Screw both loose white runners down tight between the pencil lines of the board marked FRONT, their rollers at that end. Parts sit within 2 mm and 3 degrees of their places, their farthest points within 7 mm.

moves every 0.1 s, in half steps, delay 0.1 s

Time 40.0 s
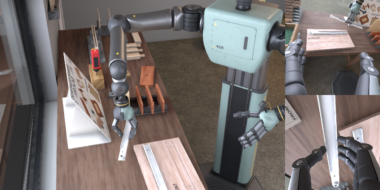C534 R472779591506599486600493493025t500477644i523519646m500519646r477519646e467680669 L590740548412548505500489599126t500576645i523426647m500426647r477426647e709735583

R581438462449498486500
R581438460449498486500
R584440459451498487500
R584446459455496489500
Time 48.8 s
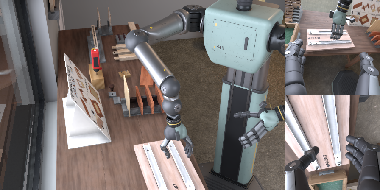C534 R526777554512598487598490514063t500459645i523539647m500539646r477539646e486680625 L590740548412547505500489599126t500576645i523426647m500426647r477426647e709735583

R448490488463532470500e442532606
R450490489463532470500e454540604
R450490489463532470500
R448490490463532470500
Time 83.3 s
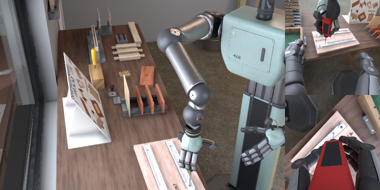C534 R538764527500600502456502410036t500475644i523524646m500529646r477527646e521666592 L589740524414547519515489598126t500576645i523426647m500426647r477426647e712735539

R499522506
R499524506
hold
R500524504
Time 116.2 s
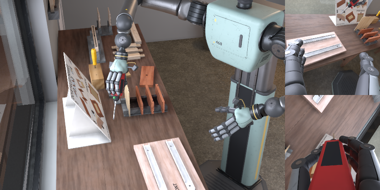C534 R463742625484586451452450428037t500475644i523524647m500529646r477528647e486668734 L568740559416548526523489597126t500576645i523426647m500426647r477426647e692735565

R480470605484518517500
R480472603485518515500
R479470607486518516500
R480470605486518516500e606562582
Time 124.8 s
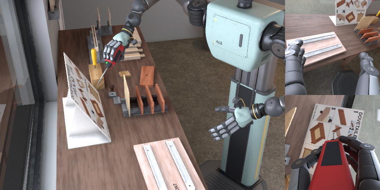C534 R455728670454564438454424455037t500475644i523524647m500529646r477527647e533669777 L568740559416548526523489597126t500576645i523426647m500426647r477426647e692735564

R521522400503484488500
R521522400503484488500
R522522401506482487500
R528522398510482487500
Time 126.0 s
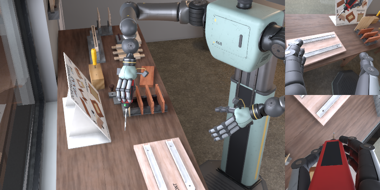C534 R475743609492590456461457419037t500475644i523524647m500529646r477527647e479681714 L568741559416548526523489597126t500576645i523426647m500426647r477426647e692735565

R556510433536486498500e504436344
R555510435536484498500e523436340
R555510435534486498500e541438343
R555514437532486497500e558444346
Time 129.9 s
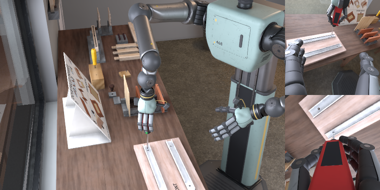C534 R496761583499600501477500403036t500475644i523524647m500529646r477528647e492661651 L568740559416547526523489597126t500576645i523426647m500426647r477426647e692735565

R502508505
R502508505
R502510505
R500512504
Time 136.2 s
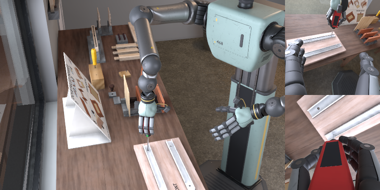C534 R497765583499600501479501402036t500475644i523523646m500529646r477528646e492664650 L569740559416547526523489597126t500576645i523426647m500426647r477426647e692735564

R499466506
R499442508e502462510
R495430522495500502500
R484430537487498505500
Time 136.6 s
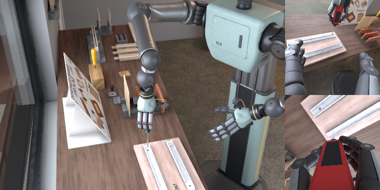C534 R496757584499600501478501403036t500475644i523524647m500529646r477528647e491660652 L568740558416548526523488597126t500576645i523426647m500426647r477426647e692735564

R462448560479496508500
R445462579471494511500
R440472591467492514500e460496664
R441472592466492513500e474510670
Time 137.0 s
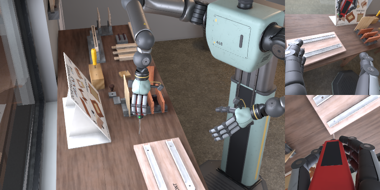C534 R488747597492598483482482403036t500475644i523524647m500529646r477528647e483654675 L568740559416547526523489597126t500576645i523426647m500426647r477426647e692735565

R447474590466492513500e491524673
R447474590466492513500e509534681
R448474593469492515500
R447474595473492516500
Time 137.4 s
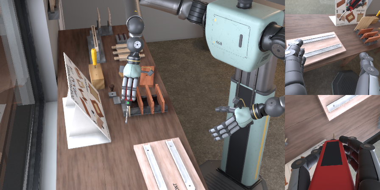C534 R476742616485590458491457410037t500475644i523524647m500529646r477528647e481658713 L568740559416547526523489597126t500576645i523426647m500426647r477426647e692735565

R452476597477494518500
R458476599479496521500
R463476602485496524500
R470476603489496526500
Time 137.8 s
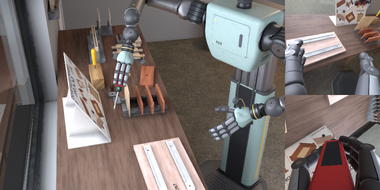C534 R465737637475578443503442418037t500475644i523524647m500529646r477527647e494672748 L568740559416548526523489597126t500576645i523426647m500426647r477426647e692735565

R474478602492498527500
R478480604498500530500e604574575
R482480604502502529500e605572560
R486482605503502528500e610566549
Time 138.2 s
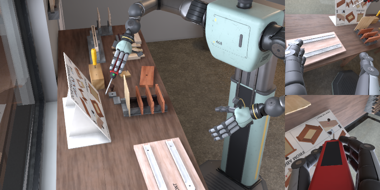C534 R460733659460569440516441421037t500475644i523524647m500529646r477527647e516688768 L568740559416548526523489597126t500576645i523426647m500426647r477426647e692735564

R490486605505502522500e604550537
R493490604509500519500e593540526
R495494605511498514500e580526518
R497502604515498507500e564512513
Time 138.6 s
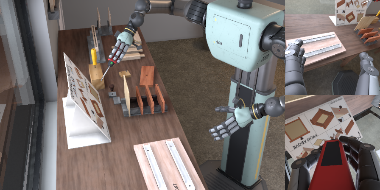C534 R457730682449564443525447419036t500475644i523524647m500529646r477527647e539700777 L568740559416548526523489597126t500576645i523426647m500426647r477426647e692735564

R501508606518498499500e546498510
R506512605521496492500
R511518603524496486500e516454514
R512522600526496481500e508432517
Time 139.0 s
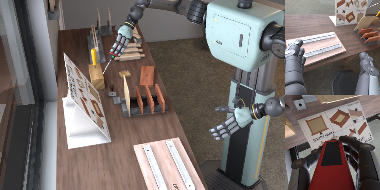C534 R457733705453572450527458413036t500475644i523524647m500529646r477527647e551701779 L568740559416548526523489597126t500576645i523426647m500426647r477426647e692734564

R515524599529494478500e500410515
R513524598529494478500e493396510
R513526598528494477500e488396503
R514526596528496477500e480406496
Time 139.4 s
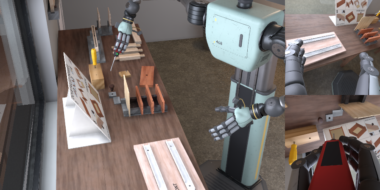C534 R460739728467588465525472407036t500475644i523524647m500529646r477527647e552683782 L568740559416548526523489597126t500576645i523426647m500426647r477426647e692735564

R514526596529496478500e474420490
R514526596529494478500e469426486
R514526596528494477500e461430480
R513528598528496477500e456436476
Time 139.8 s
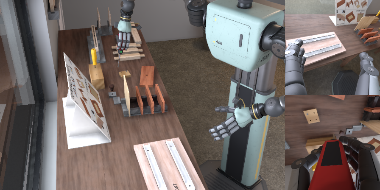C534 R464746749484597483526488404036t500475644i523524647m500529646r477527647e547665781 L568740559416548526523489597126t500576645i523426647m500426647r477426647e692735564

R513532589526496481500
R512536576523496484500
R507536547515498491500
R505536518
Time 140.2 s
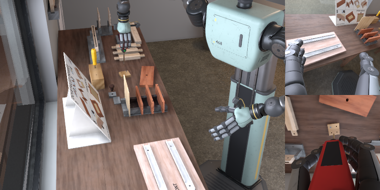C534 R466754768498600500528500404036t500475644i523524647m500529646r477527647e537656776 L568740559416548526523489597126t500576645i523426647m500426647r477426647e692735564

R504520502
R505504498500500500500
hold
hold
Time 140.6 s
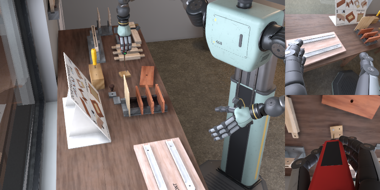C534 R466758768499600501528501404036t500475644i523524647m500529646r477528647e535657776 L568740559416548526523489597126t500576645i523426647m500426647r477426647e692735564

hold
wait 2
R506494496
hold
hold
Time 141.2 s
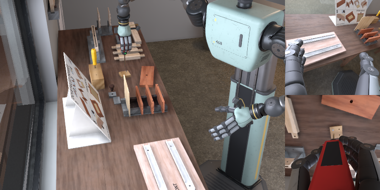C534 R467758768499600501528501404036t500475644i523524647m500529646r477528647e535657776 L568740559416548526523489597126t500576645i523426647m500426647r477426647e692735564

hold
R505504502
R508514506
R510518507
R509516504
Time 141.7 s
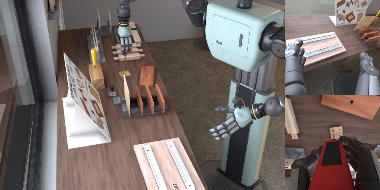C534 R467760769499600501528501404036t500475644i523524647m500529646r477528647e535657776 L568740559416548526523489597126t500576645i523426647m500426647r477426647e692735564

R508510501
R504506500
R503504499
R503504499
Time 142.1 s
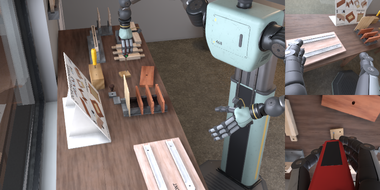C534 R468764769499600501528501404036t500475644i523524647m500529646r477528647e535658776 L568740559416548526523489597126t500576645i523426647m500426647r477426647e692735564

R504504502
R504504502
R504506500
R503506499
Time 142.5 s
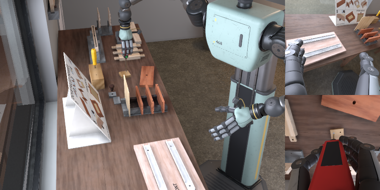C534 R468765770499600501528501404036t500475644i523524647m500529646r477528647e535659776 L568740559416548526523489597126t500576645i523426647m500426647r477426647e692735564

R503504499
hold
R502498501
R502490501
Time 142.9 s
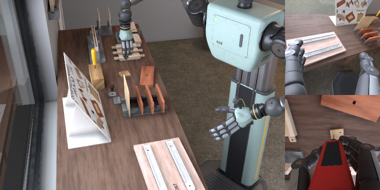C534 R468765769498600501528501404036t500475644i523524647m500529646r477527647e535659776 L568740559416548526523489597126t500576645i523426647m500426647r477426647e692735564

R502480501
R503472499
R503468499
R503468499
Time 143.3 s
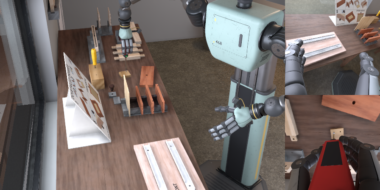C534 R468763770499600501528501404036t500475644i523524647m500529646r477528647e536658776 L568740559416548526523489597126t500576645i523426647m500426647r477426647e692735564

R503470499
R503474499e507502503
R503482499e505502502
hold
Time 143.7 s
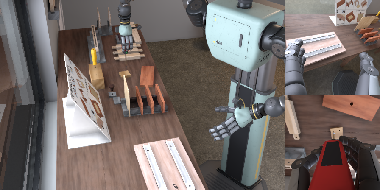C534 R468757769499600501528501404036t500475644i523524647m500529646r477528647e537656776 L568740559416548526523489597126t500576645i523426647m500426647r477426647e692735564

hold
hold
R503476499
R502454495499500502500e511474496
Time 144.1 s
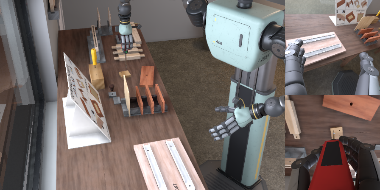C534 R468756769499600501528501404036t500475644i523524647m500529646r477528647e537656776 L568740559416548526523489597126t500576645i523426647m500426647r477426647e692735564

R499448467493498510500e525468498
R494452434487496518500
R492458411482496525500
R489466403481496529500
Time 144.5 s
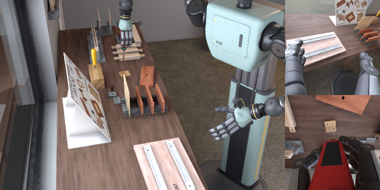C534 R467747760489599495530498405036t500475644i523524647m500529646r477527647e542652776 L568740559416548526523489597126t500576645i523426647m500426647r477426647e692735564

R487472398478496530500
R487472398479496528500
R488472398479496528500
R488472398479496528500
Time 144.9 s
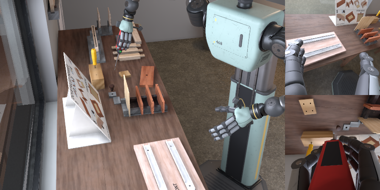C534 R462741738469593480534491406036t500475644i523524647m500529646r477527647e551656780 L568740559416548526523489597126t500576645i523426647m500426647r477426647e692735564

R490472399479496528500
R492474400478494525500e508538508
R498476396478494521500e496538505
R503478396480494515500e485532504
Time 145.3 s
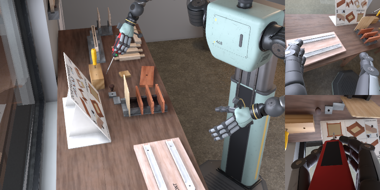C534 R459735715453581465539483410036t500475644i523524647m500529646r477527647e555663782 L568740559416548526523489597126t500576645i523426647m500426647r477426647e692735564

R509482397481492509500
R513484396479490504500
R520484397478490499500
R527486396481490494500
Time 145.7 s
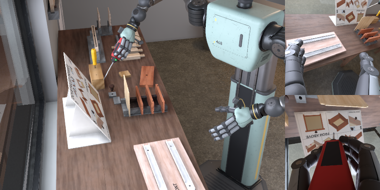C534 R461732692451572450546472415036t500475644i523524647m500529646r477527647e549668782 L568740559416548526523489597126t500576645i523426647m500426647r477426647e692735564

R531488400483490490500e444514488
R534490399482488487500e436520480
R533490401482488487500
R534490399482488487500
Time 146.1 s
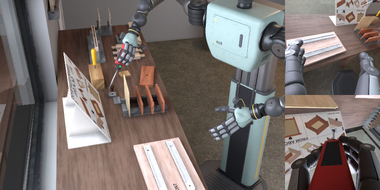C534 R467730669461567437549458424036t500475644i523524647m500529646r477527647e537672779 L568740559416548526523489597126t500576645i523426647m500426647r477426647e692735564

R536492400483488488500
R535492402486488487500
R539494403492488488500
R545500404499490488500
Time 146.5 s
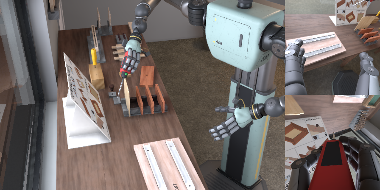C534 R474729647473563427551445434036t500475644i523524647m500529646r477527647e521674772 L568740559416548526523489597126t500576645i523426647m500426647r477426647e692735564

R552506407506492487500
R558510410514492489500
R562516416525494489500
R562520425530496492500e396502351
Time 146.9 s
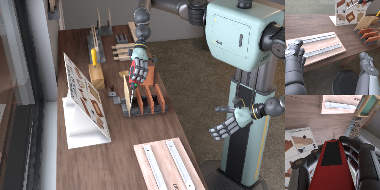C534 R485731627483570430550445433036t500475644i523524647m500529646r477527647e500678755 L568740559416548526523489597126t500576645i523426647m500426647r477426647e692735564

R564520430534496493500e408486332
R562520440537496495500e431472325 Le500502500
R563522443538496493500e453466317
R562522444537498495500e475448325
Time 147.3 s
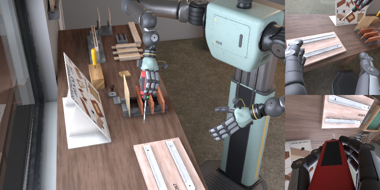C534 R498737612489586450550461422036t500475644i523524647m500529646r477527647e481676721 L568741559416548526523489597126t500576645i523426647m500426647r477426647e692735565

R563524443537496495500e497436326
R563524443537496495500e517434335
R563524443538496493500e536436341
R562524444538496493500e556438345
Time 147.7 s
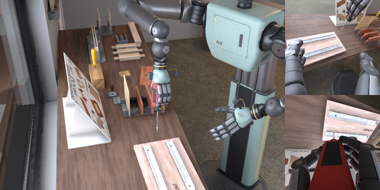C534 R509742602493596472550479416036t500475644i523524647m500529646r477527647e479664684 L568740559416548526523489597126t500576645i523426647m500426647r477426647e692734565

R559528447534496493500e564452362
R551534455528496495500e569468380
R531536474517498497500e550482422
R511534494e527490464
